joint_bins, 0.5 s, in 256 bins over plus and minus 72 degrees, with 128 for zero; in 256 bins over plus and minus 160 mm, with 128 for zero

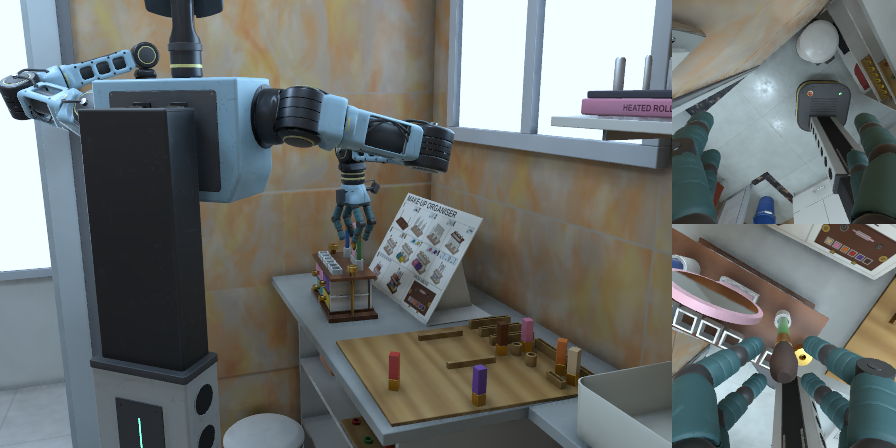R joints 66 54 -78 110 -106 88 -8, 439 -208 216, 0 -1 -100, -45 -89 1, 31, tips 18 -24 131, 19 23 131, -19 23 132, -19 -24 132. L joints 148 82 -122 122 110 -107 131, 353 336 451, 0 0 -100, 0 -100 0, 112, tips 19 66 131, 19 -66 131, -19 -66 131, -19 66 131. Torso joints 859. Base. Camera -952 -696 568, 91 35 -21, 36 -93 -1

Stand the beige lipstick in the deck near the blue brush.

136 132 135 134 138 139 128 71 128 128 128 128 128 128 128 128 128 128 128 128 128 128 128 128 128 128 128 255 128 128 128 128 128 128 128 128 128 128 128 128 128 128 128 128
